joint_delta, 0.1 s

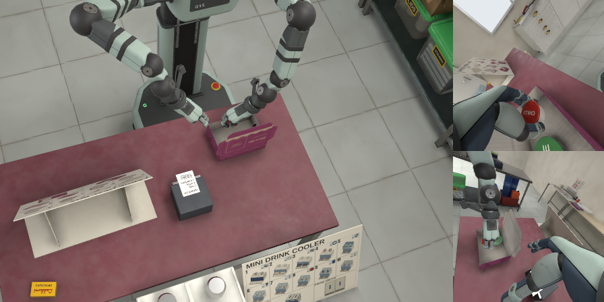R joints 131 51 48 109 39 -23 -53, 474 -178 295, -29 18 -94, 81 57 -14, 81, tips 13 -11 103, 20 89 104, 5 89 105, -8 34 55. L joints 109 0 17 93 -21 -12 -80, 445 -5 91, -1 0 -100, 1 100 0, 31, tips 13 -17 104, 20 -61 106, 5 -61 105, -8 -36 48. Torso joints 818. Base. Camera 1289 -558 1876, -37 25 -90, 36 93 11

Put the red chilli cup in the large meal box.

R532505491519501518432500t500500500i500500500m500500500r500500500 L500500500500500500500486t500493499i499504499m500504499r500500500 B500500500
